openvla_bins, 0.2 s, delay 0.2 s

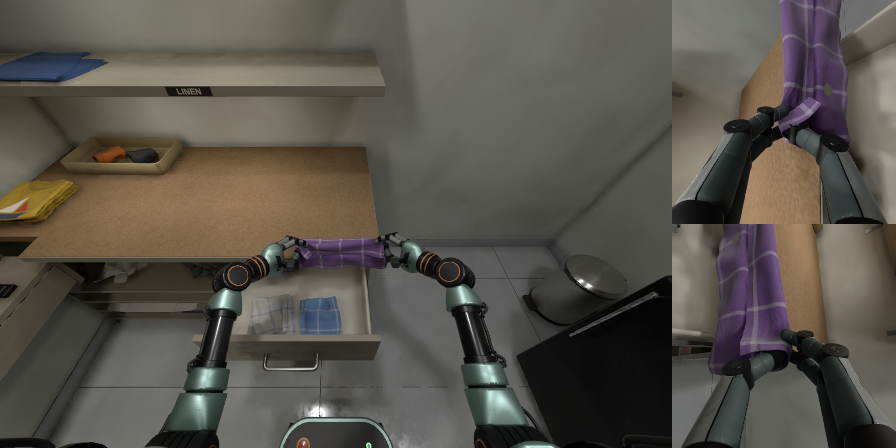R 138 58 763, -57 -26 78, 0 -95 -32, 0, tips 0 1 144, 12 4 146, -12 4 147. L -104 68 763, 57 -26 78, 0 95 32, 0, tips 0 2 145, 12 -2 148, -12 -2 146. Base. Head 0 48. Camera 1465, 0 -67 -74

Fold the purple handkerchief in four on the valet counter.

128 129 128 128 128 128 0 128 128 128 128 128 128 128 128 128 128 128 128 128 128 128 0 128 128 128 128 128 128 128 128 128 128 128 128 128 128
